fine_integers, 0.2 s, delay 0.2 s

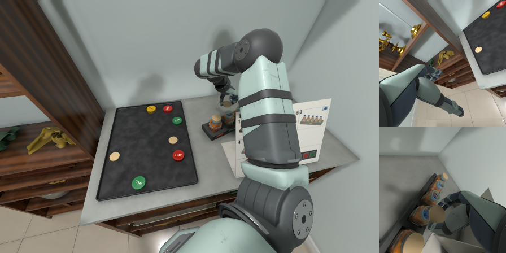R 433 -543 179, -1 0 -100, -36 -93 0, 42, tips 13 10 104, 20 64 106, 5 65 105, -8 36 48. L 379 228 321, 0 0 -100, -100 0 0, 81, tips 13 10 103, 18 -89 104, 3 -89 105, -11 -90 102. Base. Head -39 49. Camera 114 -50 640, 51 -41 -75, -63 -78 0
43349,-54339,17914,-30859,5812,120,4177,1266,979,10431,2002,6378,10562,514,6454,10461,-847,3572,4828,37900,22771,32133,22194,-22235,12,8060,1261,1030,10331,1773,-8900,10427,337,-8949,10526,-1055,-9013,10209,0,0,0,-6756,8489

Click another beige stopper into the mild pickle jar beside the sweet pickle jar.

41424,-56741,17904,-30493,7330,109,2709,1336,1764,10362,1990,5876,10436,516,6163,10398,-845,3575,4820,37931,22774,32121,22190,-22230,-4,8060,1262,1029,10332,1773,-8900,10427,337,-8949,10526,-1055,-9013,10209,-8,-7,-6,-6744,8487
